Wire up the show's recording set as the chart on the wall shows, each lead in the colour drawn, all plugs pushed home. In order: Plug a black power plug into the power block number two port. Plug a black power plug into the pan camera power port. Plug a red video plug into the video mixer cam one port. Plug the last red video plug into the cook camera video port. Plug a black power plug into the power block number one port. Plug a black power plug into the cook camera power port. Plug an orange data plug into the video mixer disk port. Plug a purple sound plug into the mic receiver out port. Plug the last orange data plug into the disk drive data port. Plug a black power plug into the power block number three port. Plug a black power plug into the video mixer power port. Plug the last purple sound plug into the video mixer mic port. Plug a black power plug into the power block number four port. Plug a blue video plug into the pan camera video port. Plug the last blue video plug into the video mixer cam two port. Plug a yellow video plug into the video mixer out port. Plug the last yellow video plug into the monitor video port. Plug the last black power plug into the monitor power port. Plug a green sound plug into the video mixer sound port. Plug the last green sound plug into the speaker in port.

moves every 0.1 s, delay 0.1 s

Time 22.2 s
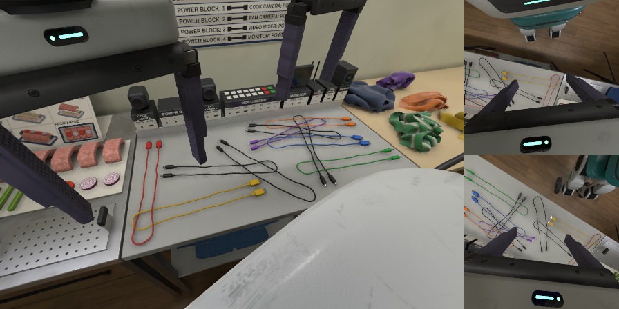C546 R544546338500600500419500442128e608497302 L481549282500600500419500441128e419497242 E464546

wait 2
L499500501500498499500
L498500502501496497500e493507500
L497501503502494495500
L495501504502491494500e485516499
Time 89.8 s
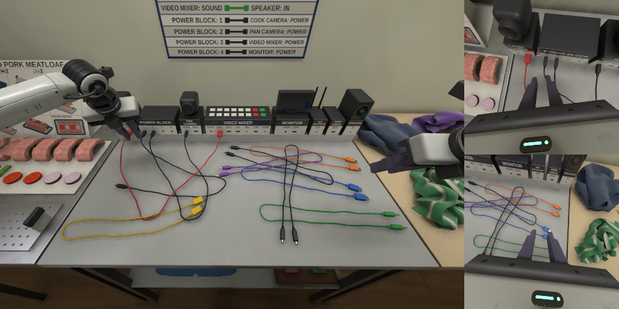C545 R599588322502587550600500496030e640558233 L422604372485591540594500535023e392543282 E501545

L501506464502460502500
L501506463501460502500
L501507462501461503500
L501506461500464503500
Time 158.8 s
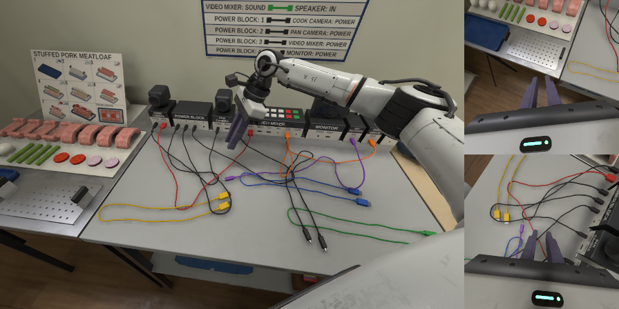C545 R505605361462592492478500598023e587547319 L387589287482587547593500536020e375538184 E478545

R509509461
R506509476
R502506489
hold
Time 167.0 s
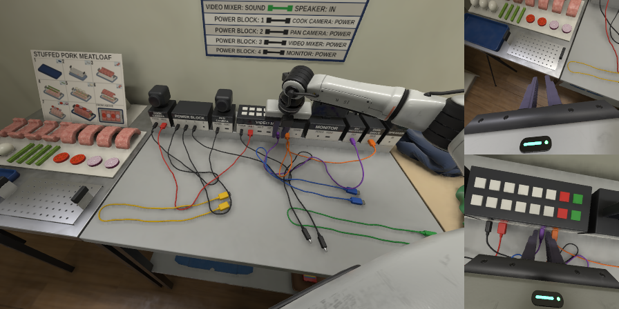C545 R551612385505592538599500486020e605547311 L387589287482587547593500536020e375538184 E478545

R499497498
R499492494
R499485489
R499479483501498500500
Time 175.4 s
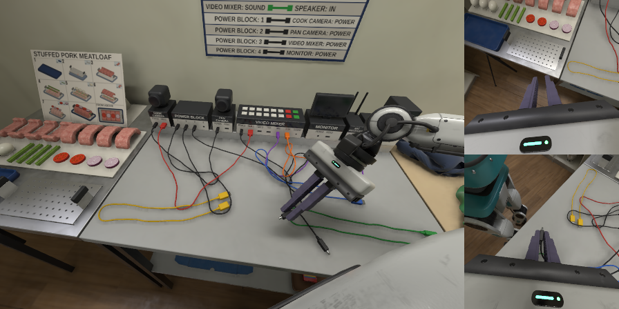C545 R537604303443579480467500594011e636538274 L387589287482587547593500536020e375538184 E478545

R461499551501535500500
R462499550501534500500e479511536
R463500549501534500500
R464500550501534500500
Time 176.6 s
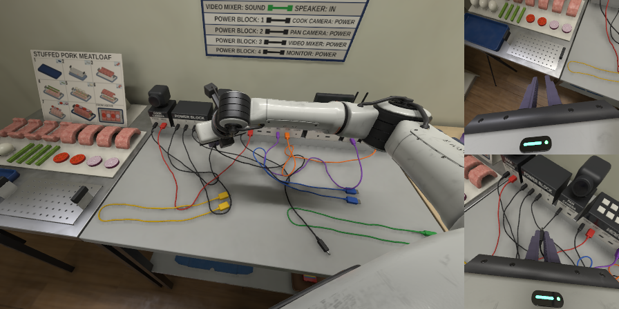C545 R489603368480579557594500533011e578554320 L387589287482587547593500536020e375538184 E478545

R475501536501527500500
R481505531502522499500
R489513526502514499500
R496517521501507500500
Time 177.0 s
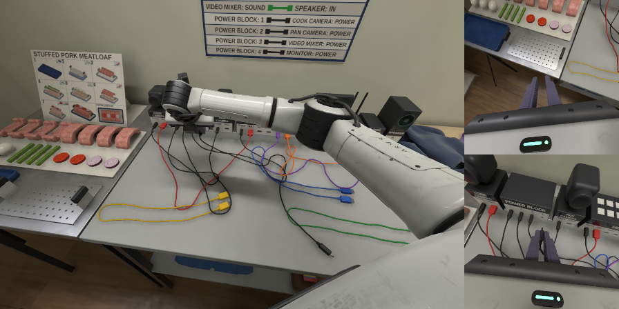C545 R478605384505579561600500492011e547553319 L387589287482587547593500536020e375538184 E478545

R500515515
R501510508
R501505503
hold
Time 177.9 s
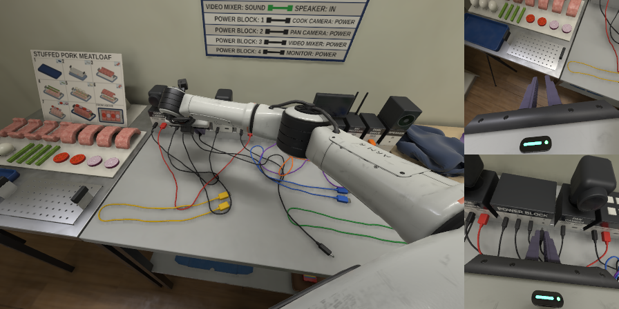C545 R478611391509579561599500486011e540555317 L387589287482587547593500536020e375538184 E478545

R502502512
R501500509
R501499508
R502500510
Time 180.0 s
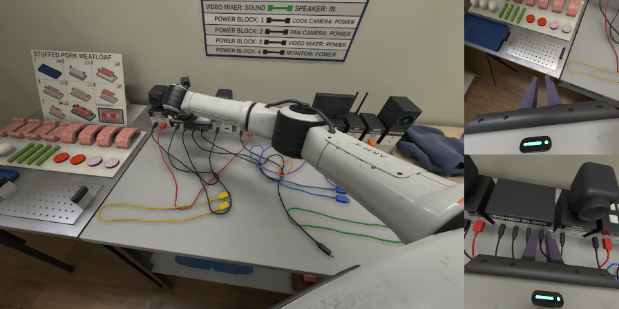C545 R479612396509578561599500486020e537554316 L387589287482587547593500536020e375538184 E478545

R501481484500502500500
R505477479499504500507
R520483475498510500500
R537493472497517501500
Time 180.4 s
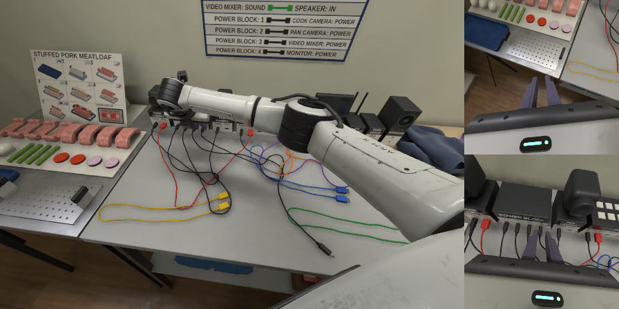C545 R479604390510579561599500483020e541552318 L387589287482587547593500536020e375538184 E478545

R550500470496522501500e528499507
R556504468495525501500e531493507
R557505468495527501500e532488506
R557505467496527502500e534484505
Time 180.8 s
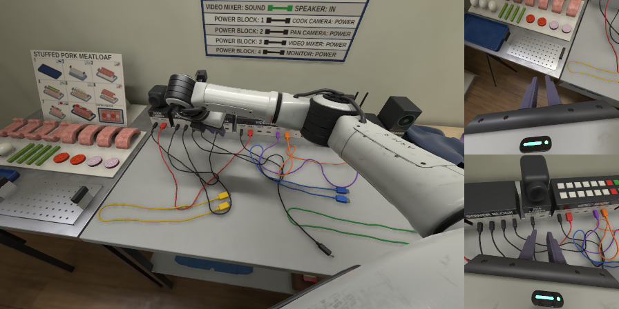C545 R499603377525582552589501455027e554551321 L387589287482587547593500536020e375538184 E478545

R558504467496527502500e535476504
R558504467495527502500e535473502
R557505467496527503500e538473499
R556504466496527503500e539472495 Le500497500
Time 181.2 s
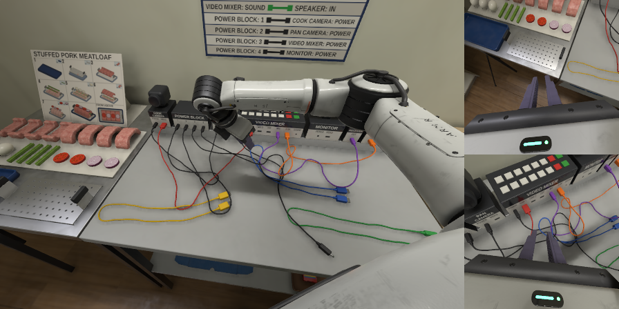C545 R523604362539585535565501424027e570541323 L387588287482587547593500536020e375538184 E478545

R555504465496527503500e542478491
R555505465497528504500e547493487
R554505467498528504500
R554505467498527504500
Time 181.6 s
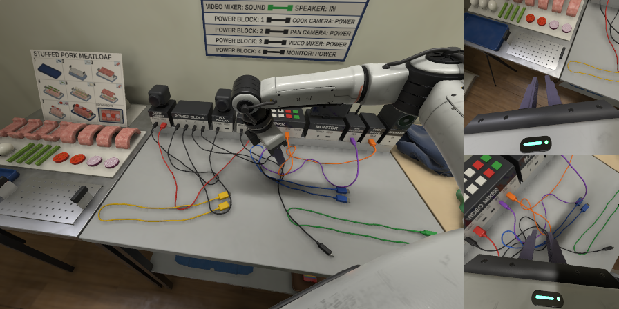C545 R547606347544589515531501405027e589534318 L387589287482587547593500536020e375538184 E478545

R553505466498526504500
R551506468499524503500
R546512473499518502500
R539517479499512501500
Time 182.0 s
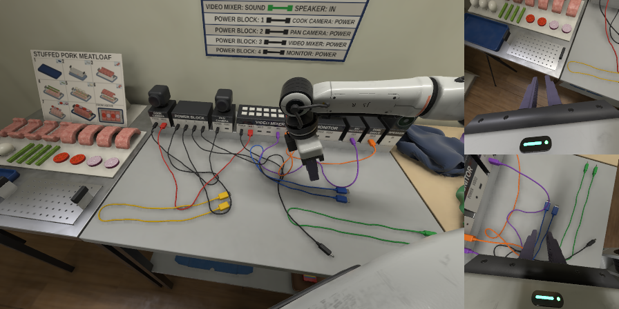C545 R569609333540591498493501400027e611536306 L387589287482587547593500536020e375538184 E478545

R528517486499506500500
R517514492
R509508496500500500500
hold
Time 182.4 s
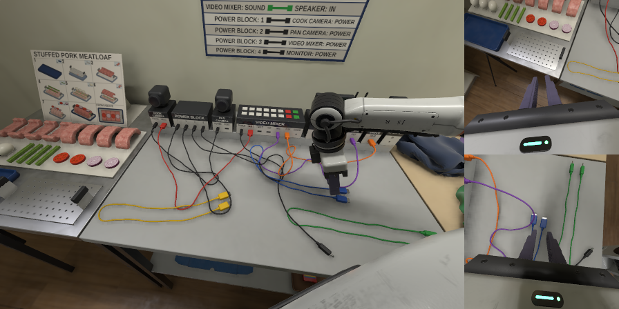C545 R582616326539592493482500402027e621539297 L387589287482587547593500536020e375538184 E478545

hold
hold
hold
R507502498500502500500
R514504496500504500500
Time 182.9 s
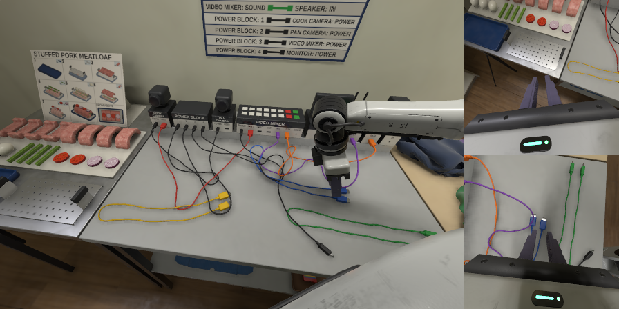C545 R583616326539592493482500402027e622539296 L387589287482587547593500536020e375538184 E478545

R517505494500505500500
R516506494500505500500
R510510496
R503515499
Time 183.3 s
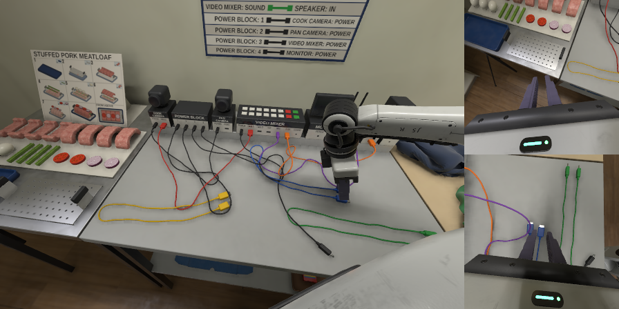C545 R589619324538592491475500403027e626540291 L387589287482587547593500536020e375538184 E478545

R500517500
R500516500500500500494
R500509501
R500503502
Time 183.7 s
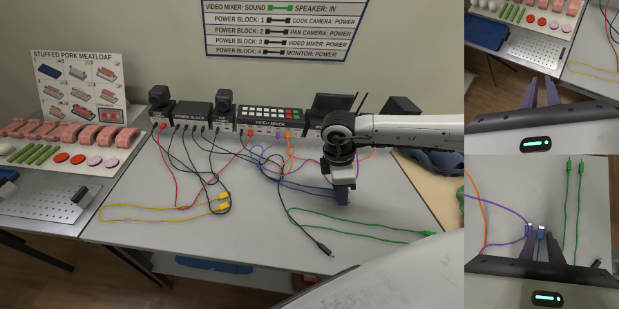C545 R590625323538592490475500403027e626541292 L387589287482587547593500536020e375538184 E478545

hold
hold
R500500500500500500479
hold
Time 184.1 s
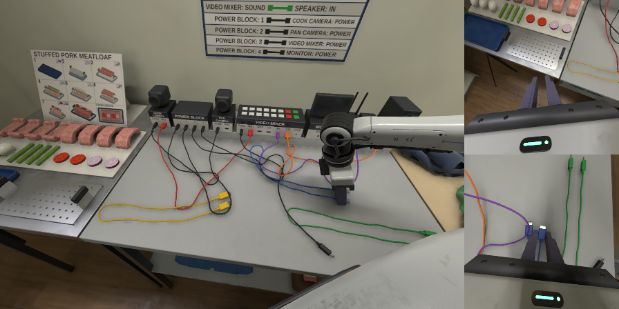C545 R590626324538592490475500403021e625541292 L387589287482587547593500536020e375538184 E478545

hold
hold
R499494500
R497487501
R494478502
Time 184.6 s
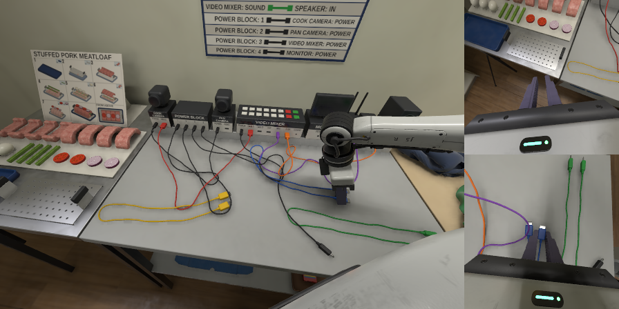C545 R590625324538592490475500403019e626541292 L387589287482587547593500536020e375538184 E478545

R493473501
R494477501e498493504
R496485501
R498493501
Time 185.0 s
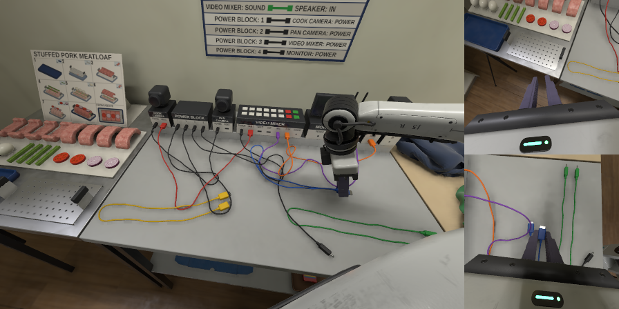C545 R588615324538592491475500403019e625539292 L387589287482587547593500536020e375538184 E478545

hold
R500499500
hold
R500500500
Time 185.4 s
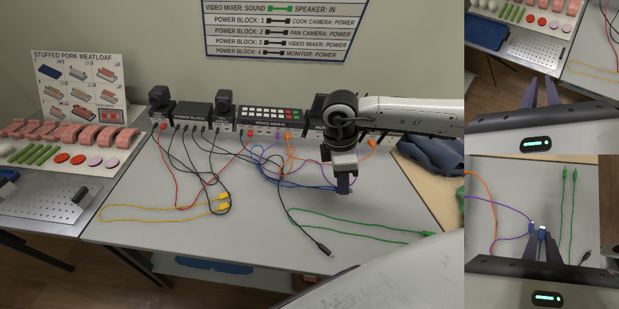C545 R587614325538592490475500403019e625539293 L387589287482587547593500536020e375538184 E478545

hold
hold
R491495506500495500500
R480489513500488500500
R468482522500480500500
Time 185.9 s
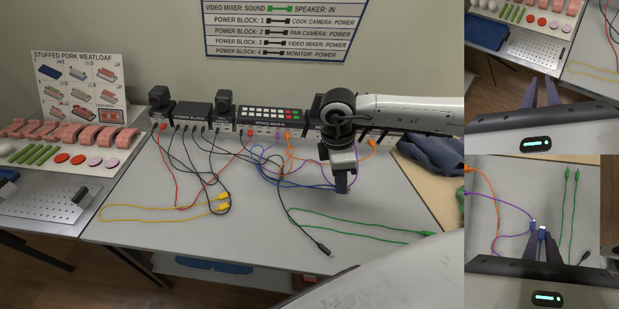C545 R584612326538592492480500402019e624538294 L387589287482587547593500536020e375538184 E478545

R458479529500474500500e470490529
R452484532500472500500e463488531
R449492534501471500500
R448497535501471500500
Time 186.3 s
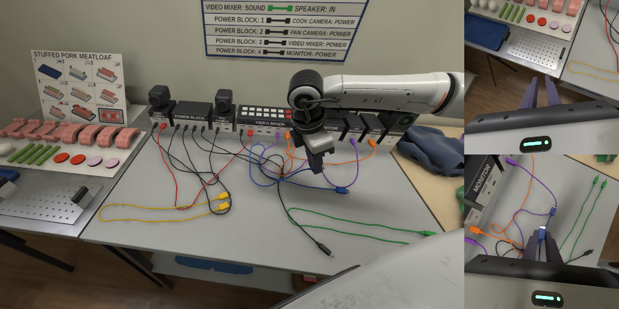C545 R566604339539592507519499402019e612534306 L387589287482587547593500536020e375537184 E478545

R447499535500471501500
R446500534500471501500
R445500534501471501500
R445501534501470501500
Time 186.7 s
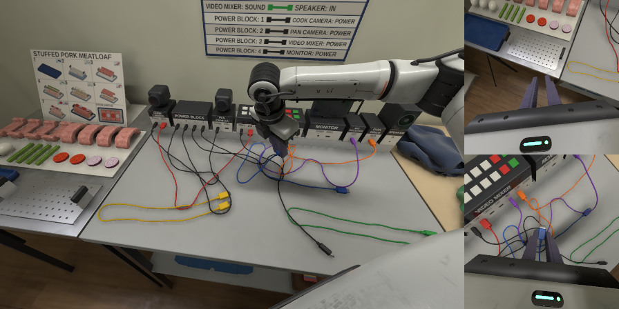C545 R543604354532592522559499419019e594533316 L387588287482587547593500536020e375538184 E478545

R445501535501470501500e467497509
R445500535501471501500
R446499534501471501500
R447501533501472502500
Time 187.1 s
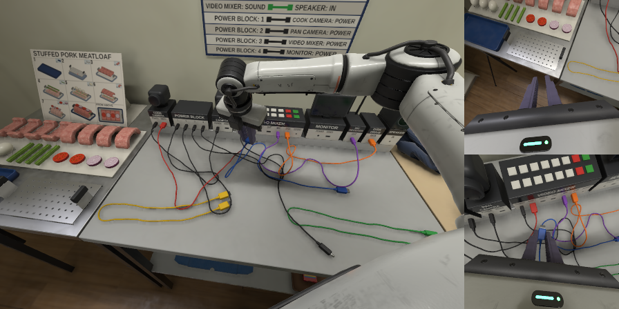C545 R519603370520592534588498452019e577532321 L387588287482587547593500536020e375538184 E478545

R452504532501474502500
R467511528501481501500
R483517524501490501500
R494518517501496501500
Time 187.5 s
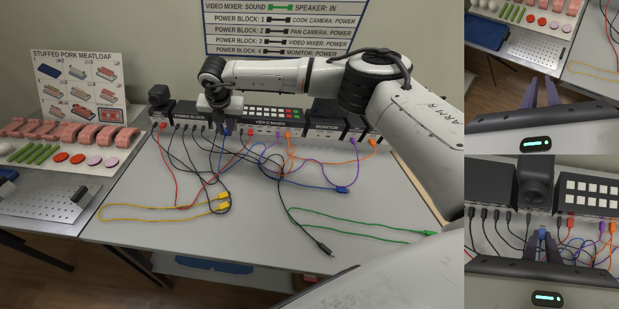C545 R501607382507592538599499483019e564535323 L387588287482587547593500536020e375538184 E478545

R500514512
R502508506
hold
hold
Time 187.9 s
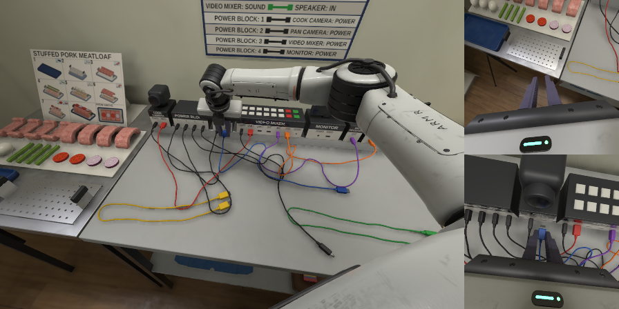C545 R500611387506592539599500485019e561538323 L387588287482587547593500536020e375538184 E478545

hold
hold
R501502506
R502503511
R501502511
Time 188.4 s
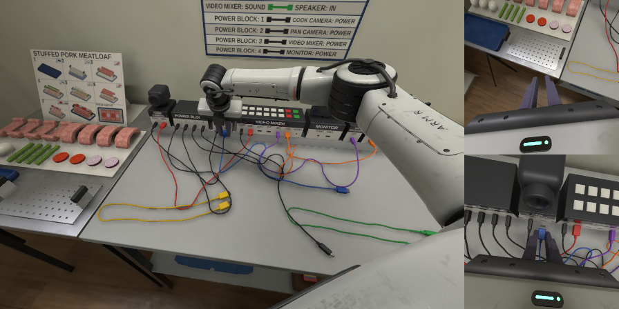C545 R501612388506592539599500485019e560539323 L387588287482587547593500536020e375538184 E478545

R500500509
R500500508
R502501510
R502501512
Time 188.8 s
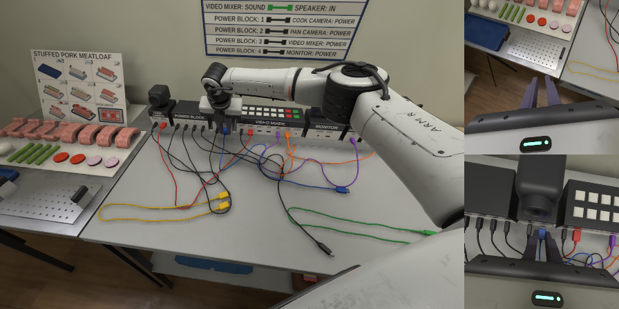C545 R501612391506592538599500485019e558540323 L387588287482587547593500536020e375538185 E478545

R502501513
R502501513
R501501508
R500501504
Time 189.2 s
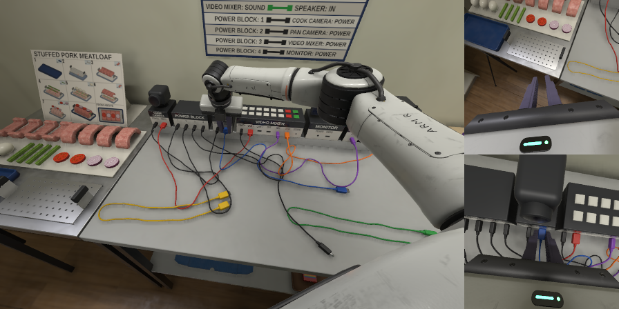C545 R501612393506593537599499485019e556540323 L387588287482586547593500536020e375538185 E478545

R500501500
R500501499
hold
hold
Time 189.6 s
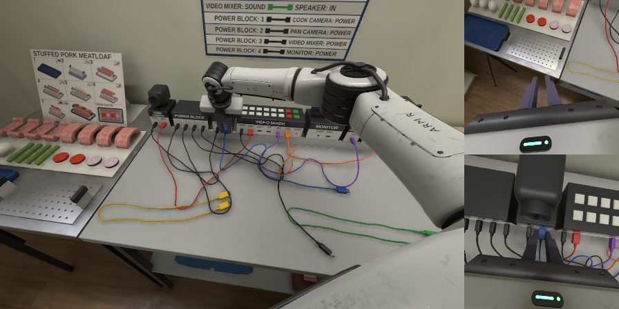C545 R502612392506592539599500485019e558540322 L387588287482587547593500536020e375538184 E478545

hold
hold
R500500499499500500510
R500500499499500500509
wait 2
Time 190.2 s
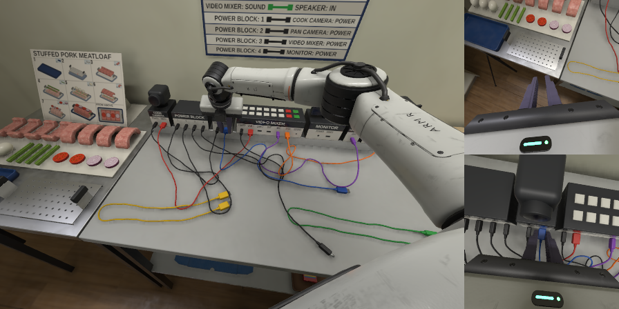C545 R502612392506592539599500485019e558540322 L387588287482587547593500536020e375538184 E478545

hold
R500500500
R499497498
R499492494
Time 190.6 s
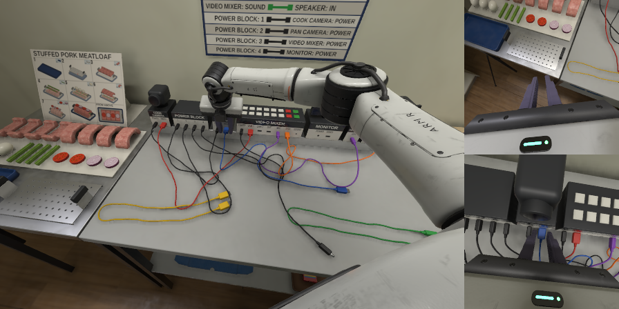C545 R502612392506592538599500485028e558540323 L387588287482587547593500536020e375538184 E478545

R499485489
R500479483500501500500
R509479478500506500503
R523487475500514500500
